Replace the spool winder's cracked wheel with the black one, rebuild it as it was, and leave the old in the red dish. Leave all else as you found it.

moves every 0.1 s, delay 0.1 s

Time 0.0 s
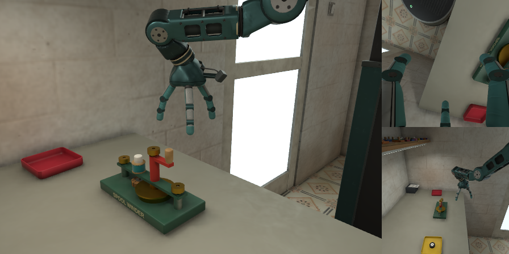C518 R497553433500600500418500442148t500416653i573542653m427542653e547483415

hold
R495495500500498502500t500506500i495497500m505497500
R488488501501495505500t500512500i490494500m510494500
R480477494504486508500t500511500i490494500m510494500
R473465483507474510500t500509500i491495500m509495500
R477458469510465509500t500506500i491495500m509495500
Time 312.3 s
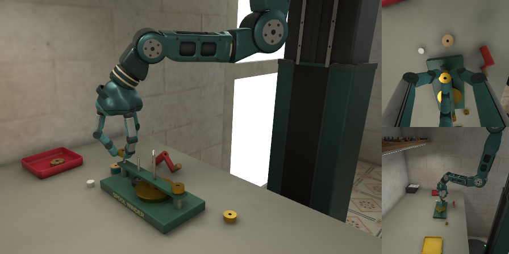C518 R461564402500600500599500513020t500481652i516509651m485509651e541498424

R500508501
hold
R500502500
hold
hold
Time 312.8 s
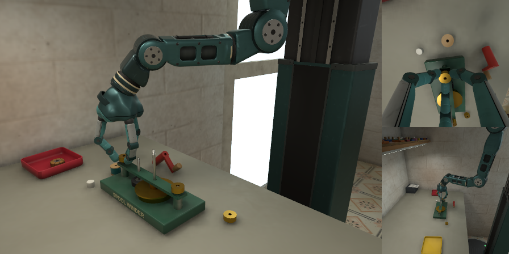C518 R461566402500600500599500513020t500481652i516509651m484509651e541498424

R499500501500518500500
R499500500500536500500
R499500500500547500500
R499501500500553500500
R499501500500560500500
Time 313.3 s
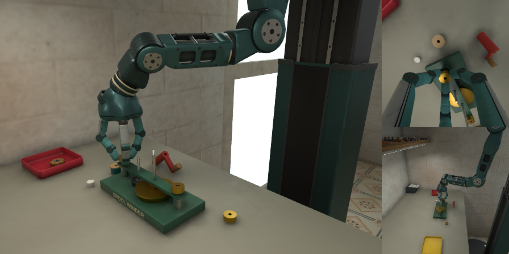C518 R461566402500600500593500464020t500481652i516509651m484509651e536497420

R499500501500563500500
R499500501500564500500
R499500500500564499500
R500500500500564499500
R500500501500563499500
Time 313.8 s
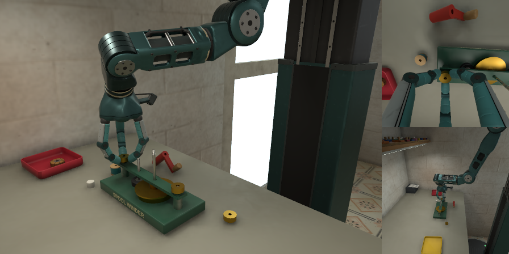C518 R461566402499600500499500400020t500481652i516509651m484509651e519491412

R500500501500556499500t500505498i495497498m505496498
R500499501500534499500t500501500i499499500m501499500
R500498500500505499500t500499500i501500500m499500500
R500499500499473499500t500498500m499501500
R501500499499449500500t500498499i501501499m498501499
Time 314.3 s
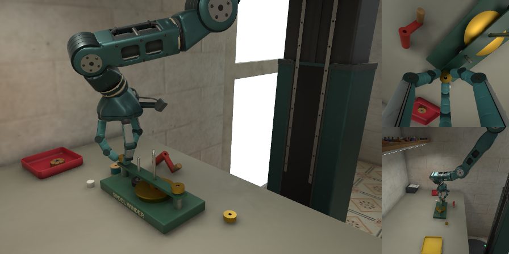C518 R461566402500600501456501410023t500480652i518510652m483510652e512488410

R501500500499439500500t500498500
R501500500500437500500
R501500500500437500500m499501500
R501501500500436501500
R500500500499437501500t500499500m499501501
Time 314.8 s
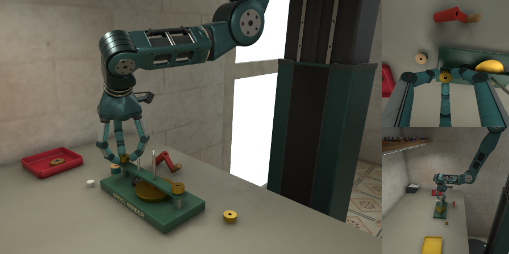C518 R461566402501600500558500418027t500478652i519511651m482511651e530496417

R501500501500439501500t500502500i499500501m501500501
R500500501500445501500t500504500i498499501m502499501
R500501500500450500500i498499501
R499500500499462501500t500504501i497498501m503498501
R500501500499480501500t500499500i496498500m504498500
